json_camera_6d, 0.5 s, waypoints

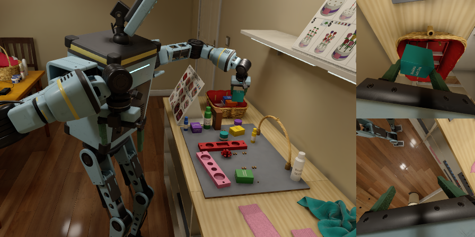R -171 77 817, -3 90 44, 96 15 -24, 110. L 376 -162 1671, 3 63 78, -99 -9 11, 69. Base. Camera 1576, 3 -90 -44
{"right": {"position": [-0.171, 0.077, 0.817], "rotation": [0.282, -0.418, 0.864, 0.959, 0.151, -0.241], "gripper": 0.110}, "left": {"position": [0.376, -0.162, 1.671], "rotation": [-0.138, 0.771, -0.621, -0.990, -0.089, 0.109], "gripper": 0.069}, "base": [0.000, 0.000, 0.000]}

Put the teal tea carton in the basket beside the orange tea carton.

{"right": {"position": [-0.172, 0.077, 0.817], "rotation": [0.283, -0.417, 0.864, 0.959, 0.151, -0.241], "gripper": 0.110}, "left": {"position": [0.375, -0.133, 1.738], "rotation": [0.087, 0.778, -0.622, -0.993, 0.018, -0.116], "gripper": 0.066}, "base": [0.000, 0.000, 0.000]}
